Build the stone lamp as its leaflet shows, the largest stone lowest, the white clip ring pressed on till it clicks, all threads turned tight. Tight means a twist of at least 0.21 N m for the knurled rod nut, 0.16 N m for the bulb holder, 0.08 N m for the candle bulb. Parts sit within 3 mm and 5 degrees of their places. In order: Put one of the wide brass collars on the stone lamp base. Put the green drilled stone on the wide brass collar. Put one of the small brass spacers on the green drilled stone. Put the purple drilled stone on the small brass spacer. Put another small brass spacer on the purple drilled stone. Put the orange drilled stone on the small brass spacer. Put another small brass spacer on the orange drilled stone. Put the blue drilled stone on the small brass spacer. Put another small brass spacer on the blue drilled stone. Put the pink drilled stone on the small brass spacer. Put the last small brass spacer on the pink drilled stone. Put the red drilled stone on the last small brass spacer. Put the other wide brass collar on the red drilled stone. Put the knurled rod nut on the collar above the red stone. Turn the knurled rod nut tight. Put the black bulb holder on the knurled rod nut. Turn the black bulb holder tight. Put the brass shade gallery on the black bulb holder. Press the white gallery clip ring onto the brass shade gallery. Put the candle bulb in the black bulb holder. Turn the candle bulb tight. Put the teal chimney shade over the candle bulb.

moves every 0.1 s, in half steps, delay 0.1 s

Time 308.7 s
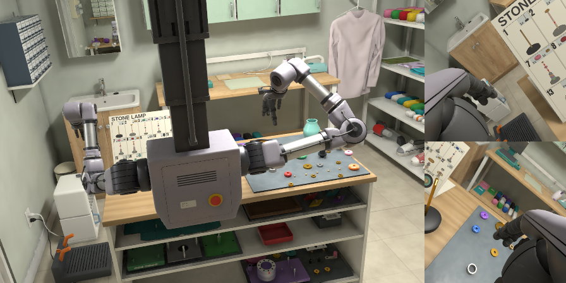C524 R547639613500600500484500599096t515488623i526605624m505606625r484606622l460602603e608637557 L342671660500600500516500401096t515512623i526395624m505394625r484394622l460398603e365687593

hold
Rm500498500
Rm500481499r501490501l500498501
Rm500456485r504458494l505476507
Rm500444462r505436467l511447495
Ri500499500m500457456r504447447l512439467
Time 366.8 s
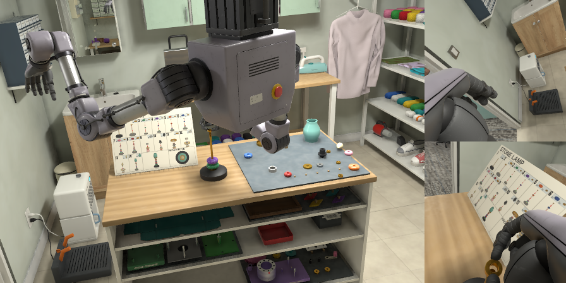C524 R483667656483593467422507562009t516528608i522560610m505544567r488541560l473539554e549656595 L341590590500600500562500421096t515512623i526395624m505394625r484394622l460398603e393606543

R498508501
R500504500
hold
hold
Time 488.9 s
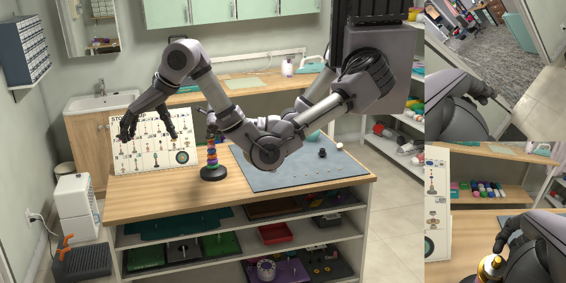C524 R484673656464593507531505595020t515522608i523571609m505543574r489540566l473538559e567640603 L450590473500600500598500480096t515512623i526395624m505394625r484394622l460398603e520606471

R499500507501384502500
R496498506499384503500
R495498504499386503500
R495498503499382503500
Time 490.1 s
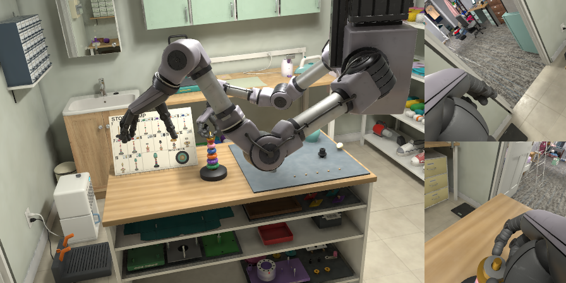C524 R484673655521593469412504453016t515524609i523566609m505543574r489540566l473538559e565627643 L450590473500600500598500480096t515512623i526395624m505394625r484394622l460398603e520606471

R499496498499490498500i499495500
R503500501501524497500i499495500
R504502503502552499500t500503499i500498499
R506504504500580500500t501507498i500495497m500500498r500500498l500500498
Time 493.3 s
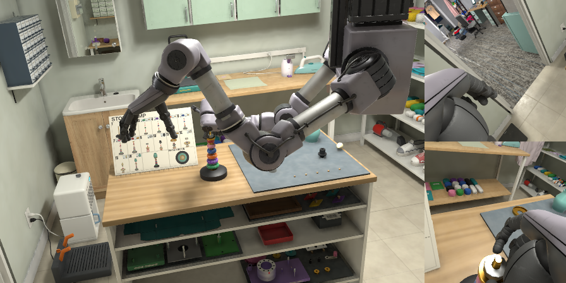C524 R484673656466593515554506584020t516522608i523571609m505543574r489540565l473538559e561636603 L450590473500600500598500480096t515512623i526395624m505394625r484394622l460398603e520606471

R501498506503384501500
R499498507501384502500
R497498508501382502500
R495498504499384503500
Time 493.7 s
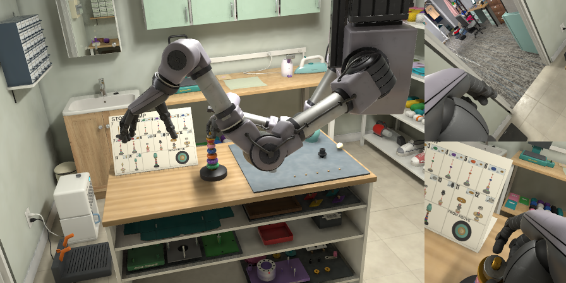C524 R484673656466593486473505596020t516522608i523571609m505543574r489540566l473538559e579648608 L450590473500600500598500480096t515512623i526395624m505394625r484394622l460398603e520606471

R495498503499382503500
R493496503498384501500
R493498503498382501500
R494496501496384502500
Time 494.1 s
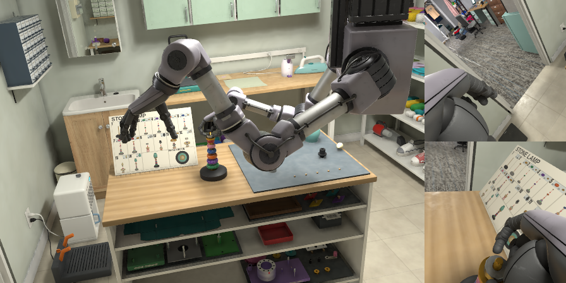C524 R483673656489593466410505543020t516522608i523571609m505543574r489540566l473538559e585647629 L450590473500600500598500480096t515512623i526395624m505394625r484394622l460398603e520606471

R496496500496386502500t500501500i500498500
R496494500498400501500t500504500i500495500
R496496500498418501500
R496498497497428499500t500499500i500495500
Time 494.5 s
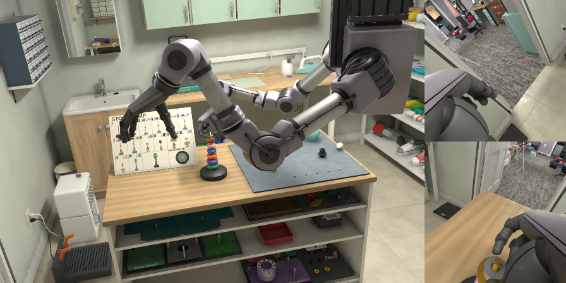C524 R484673655516593467406505467017t516524608i523568609m505543574r489540566l473538559e571633643 L450590473500600500598500480096t515512623i526395624m505394625r484394622l460398603e520606471

R496496497497452499500i500495500
R499496498500484500500i500495500
R503502501502518499500i500495500
R501502502500546500500t500502500i500499500
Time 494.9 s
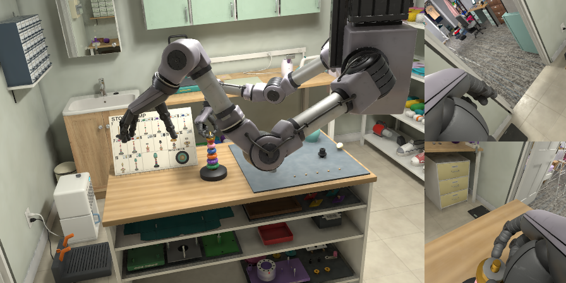C524 R483673655524593472417504444016t516522608i522563610m505543574r489540566l473538559e558620643 L450590473500600500598500480096t515512623i526395624m505394625r484394622l460398603e520606471

R504502503499576498500t501506498i500496497m500500498r500500498l500500498
R506502504499598498500t501510497i500492495m500500497r500500497
R507502501500612500500t501510497i499490495m500500497l500500497
R506502499499616503500t501510497i499488495m500500497r500500497
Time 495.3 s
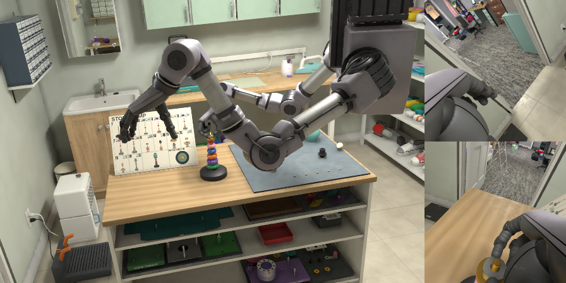C524 R483673656506593463400506499013t516525608i522563609m505543572r489540564l473538558e575636642 L450590473500600500598500480096t515512623i526395624m505394625r484394622l460398603e520606471

R508502498499616503500m500500497r500500497l500500498
R507502497501616502500i499488494m500500497l500500498
R506502495500616500500m500500497r500500497l500500498
R504502494500614500500
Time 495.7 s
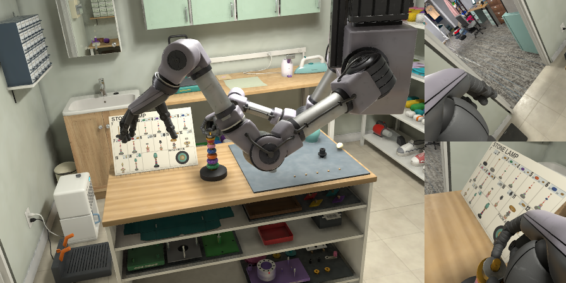C524 R484673656475593472433505574013t515526608i522564610m505543568r489540561l473538555e586648625 L450590473500600500598500480096t515512623i526395624m505394625r484394622l460398603e520606471

R504502494500618500500m500500497r500501497l500501498
R503502492502616499500
R502502490502616499500
R500502491502616499500m500501498r500501498l500501498
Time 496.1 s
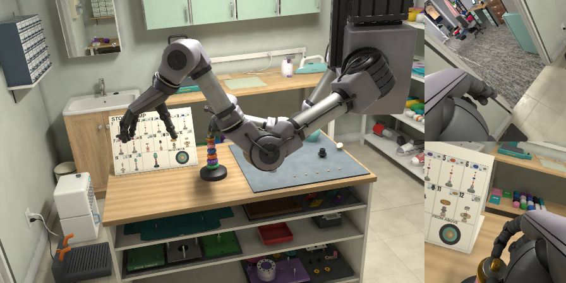C524 R484673656463593500511505599013t515526608i522563610m505543565r488541558l473539553e576647606 L450590473500600500598500480096t515512623i526395624m505394625r484394622l460398603e521606471

R498502492502612499500
R497502493500608500500i499489494r500501499
R497502493500594500500t501504499i500494498
R497500495499574498500t500499500i500499500m500499501r500499501l500499501
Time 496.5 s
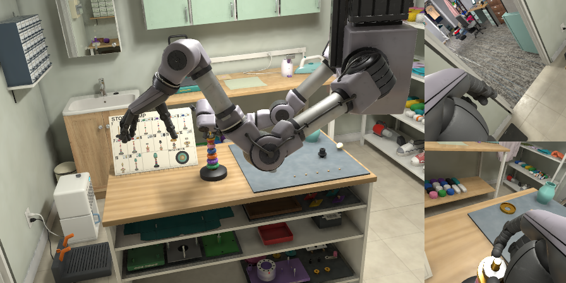C524 R484673656473593527579505561013t515526608i522564610m505544563r488542556l472539551e556632604 L450590473500600500598500480096t515512623i526395624m505394625r484394622l460398603e521606471

R498500496499548498500i500500501r500499501
R501500497500522500500t500498500i500501500
R501500497500506500500
Rt500498500i500501499
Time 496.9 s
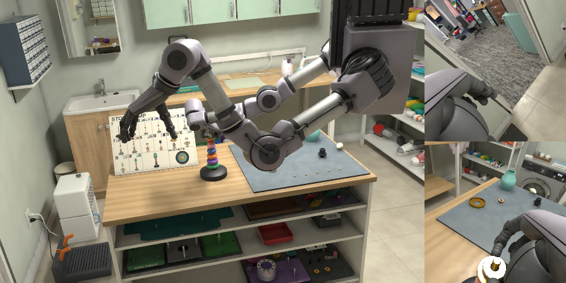C524 R484673656483593534593505536015t515524608i523565611m505543564r488541557l473538552e545617608 L450590473500600500598500480096t515512623i526395624m505394625r484394622l460398603e521606471

Rt501495500i501505499m500500501r500500501l500500501
Rt501496500i501507498m500500505r500499505l500499504
Rt501499500m500500506r500499506l500499505
R500500500500498500500i500502500m500500506r500499506l500499505
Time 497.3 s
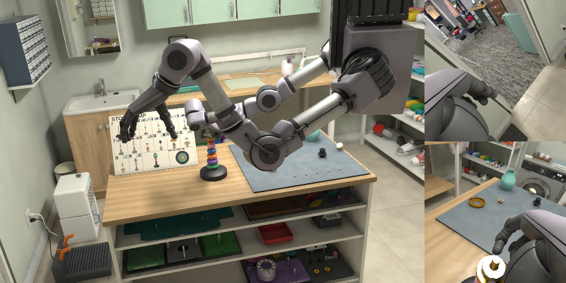C524 R484673656483593534593504536022t515520608i523571609m505543567r489540560l473538555e544617608 L450590473500600500598500480096t515512623i526395624m505394625r484394622l460398603e520606471

R501500502500476500500i500499500m500500505r500500504
R501500502500448500500t500501500i500498501m500500504r500500503l500500502
R505502502500432500500
R504500505500416500500
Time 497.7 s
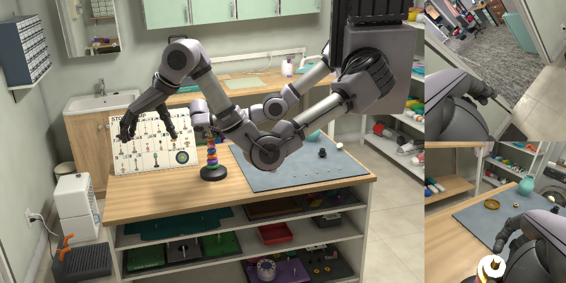C524 R484673656475593528582505557021t516522608i523571610m505543573r489540565l473537559e550625606 L450590473500600500598500480096t515512623i526395624m505394625r484394622l460398603e520606471

R503500507500398500500
R503500507501386502500
R502498508501384502500
R499498507503384501500
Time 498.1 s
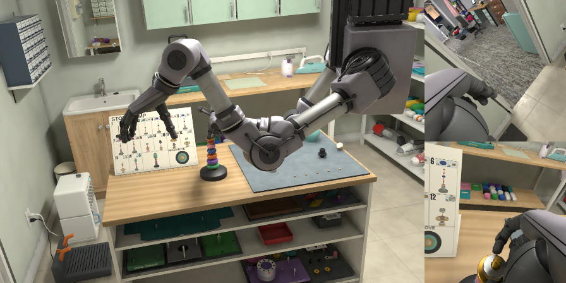C524 R484673656463593502520505598020t516522608i523571610m505543574r489540566l473537559e570642603 L450590473500600500598500480096t515512623i526395624m505394625r484394622l460398603e520606471

R496498506502386504500
R496498506499382503500
R494498505499384503500
R493496503499384503500
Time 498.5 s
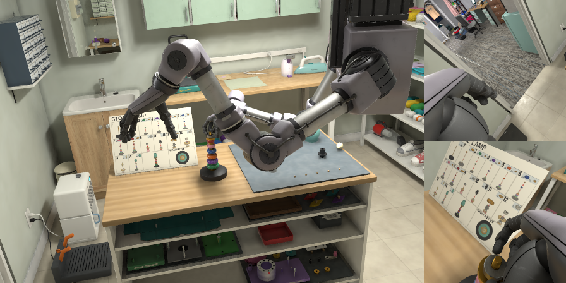C524 R484673656474593475440505580020t516522608i523571610m505543574r489540566l473537559e584649616 L450590473500600500598500480096t515512623i526395624m505394625r484394622l460398603e520606471

R495496503498384501500
R495496503498384501500
R494496501498384501500i500499500
R494494501496396502500t500503500i500496500
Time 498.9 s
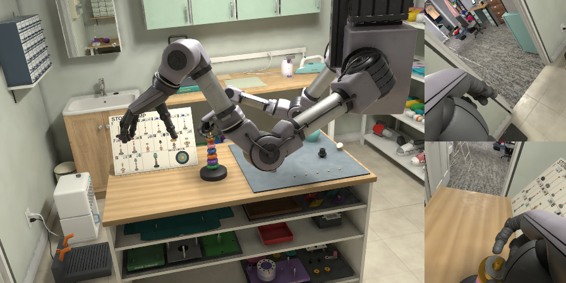C524 R484674655502593464400505508020t516522608i523571610m505543574r489540566l473537559e582642638 L450590473500600500598500480096t515512623i526395624m505394625r484394622l460398603e520606471

R495496498496412500500t500504500i500495500
R497498499497424499500t500504500i500495500
R496496497498444501500t500498500i500495500
R496494497500474500500i500495500
